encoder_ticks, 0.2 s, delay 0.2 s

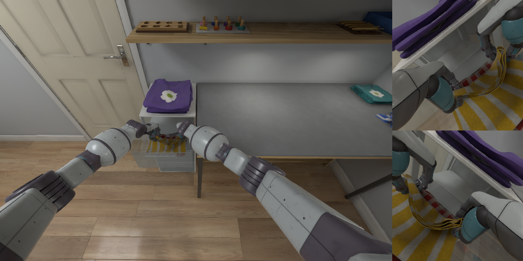R joints 61 4 -63 52 14 -46 47, 834 97 659, 4 1 -100, 98 17 4, 17, tips 22 41 152, 30 77 155, 6 79 154. L joints 56 33 -54 62 44 -35 14, 833 279 658, 3 -1 -100, -98 21 -3, 16, tips 22 -41 152, 30 -77 154, 6 -77 154. Torso joints 522. Base. Head 0 49. Camera 162 0 1493, 66 0 -75, 0 -100 0
2743,2098,1330,2645,2206,1526,2577,17,22,41,152,30,77,155,6,79,154,2683,2426,1432,2754,2544,1646,2211,16,22,-41,152,30,-77,154,6,-77,154,522,0,0,2048,2048,2602

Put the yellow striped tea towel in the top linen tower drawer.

2735,2096,1334,2643,2153,1547,2618,39,21,28,153,30,87,155,6,88,155,2672,2424,1441,2752,2523,1686,2219,39,21,-28,153,30,-88,155,6,-88,154,522,0,0,2048,2048,2601
